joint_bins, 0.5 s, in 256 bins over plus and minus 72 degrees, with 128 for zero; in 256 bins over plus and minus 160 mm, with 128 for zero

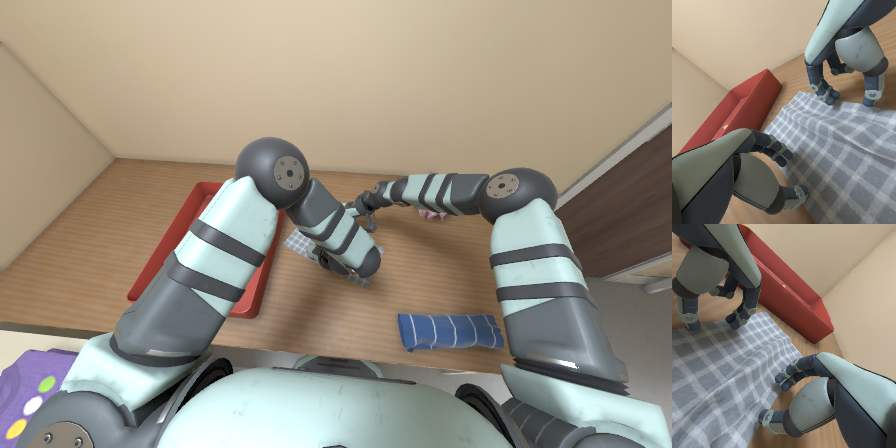R joints 102 8 37 75 1 -24 -71, 535 18 27, -11 4 -99, 31 95 1, 35, tips 13 15 105, 20 63 105, 5 62 106, -8 34 55. L joints 113 -17 44 109 71 3 88, 424 69 27, 11 -7 -99, -55 -83 0, 35, tips 13 -16 104, 20 -63 105, 5 -63 105, -8 -34 55. Torso joints 716. Base. Head 5 55. Camera 127 6 639, 57 5 -82, 9 -100 0

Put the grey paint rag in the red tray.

126 128 127 127 127 129 127 110 128 128 128 128 128 128 128 128 128 128 128 128 126 127 126 126 127 130 128 109 128 128 128 128 128 128 128 128 128 128 128 128 128 128 128 128 128 128
